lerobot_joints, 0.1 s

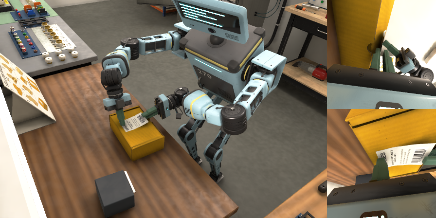R joints 124 20 -87 63 104 -73 -36, 668 -69 893, 10 42 -90, -97 24 0, 0. L joints 118 15 -105 116 0 -86 13, 566 -35 895, 95 -24 -22, 21 -4 98, 8. Torso joints 317. Base. Camera 1175 648 1688, -57 -53 -63, -71 70 5
{"right_j1.pos": 124.4, "right_j2.pos": 20.3, "right_j3.pos": -86.9, "right_j4.pos": 62.5, "right_j5.pos": 104.2, "right_j6.pos": -73.0, "right_j7.pos": -35.7, "right_grip.pos": 0, "left_j1.pos": 117.7, "left_j2.pos": 15.3, "left_j3.pos": -105.2, "left_j4.pos": 115.7, "left_j5.pos": -0.2, "left_j6.pos": -85.7, "left_j7.pos": 12.5, "left_grip.pos": 7, "t1.pos": 317.3, "forward.pos": 0.0, "left.pos": 0.0, "turn_left.pos": 0.0}

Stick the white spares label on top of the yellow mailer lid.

{"right_j1.pos": 123.9, "right_j2.pos": 20.1, "right_j3.pos": -87.2, "right_j4.pos": 62.0, "right_j5.pos": 104.0, "right_j6.pos": -72.9, "right_j7.pos": -36.0, "right_grip.pos": 0, "left_j1.pos": 117.6, "left_j2.pos": 15.5, "left_j3.pos": -105.0, "left_j4.pos": 116.8, "left_j5.pos": -0.2, "left_j6.pos": -86.6, "left_j7.pos": 12.4, "left_grip.pos": 8, "t1.pos": 317.0, "forward.pos": 0.0, "left.pos": 0.0, "turn_left.pos": 0.0}
